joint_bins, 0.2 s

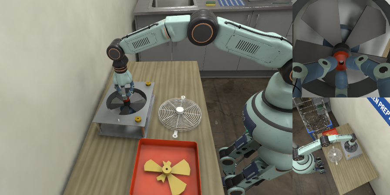R joints 6 58 49 1 68 -164, 666 -69 936, 0 1 -100, -93 38 0, 14, tips 0 -15 147, 14 8 147, -13 7 147. Torso joints 303. Base. Camera 449 660 1563, 11 -75 -65, -99 -9 -7

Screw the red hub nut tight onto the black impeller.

128 128 129 128 126 114 26 128 128 128 128 128 128 128 128 128 128 128 128 128
